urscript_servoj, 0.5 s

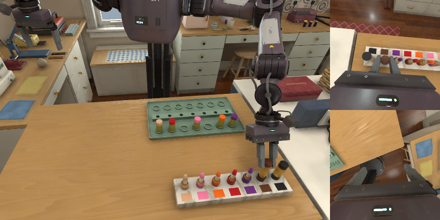R joints -16 140 24 106 -73 45 132, 446 -322 1183, 0 0 -100, 0 -100 0, 110. L joints 101 58 -118 70 -44 -6 -60, 676 490 984, 54 17 -82, 29 -96 0, 25. Torso joints 770. Base. Camera 1072 242 1500, -74 -13 -66, -18 98 1
servoj([-0.2819, 2.4456, 0.4253, 1.8562, -1.2704, 0.7858, 2.3043]) # right
rq_move(0) # right
servoj([1.7621, 1.0129, -2.0635, 1.2140, -0.7687, -0.0982, -1.0389]) # left
rq_move(198) # left
set_torso([0.770])
set_base([0.000, 0.000, 0.0000])

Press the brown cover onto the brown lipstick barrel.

servoj([-0.2830, 2.4464, 0.4254, 1.8548, -1.2702, 0.7863, 2.3038]) # right
servoj([1.7410, 0.9943, -2.0622, 1.1859, -0.7537, -0.0895, -1.0396]) # left
rq_move(255) # left
set_base([0.000, 0.000, -0.0004])
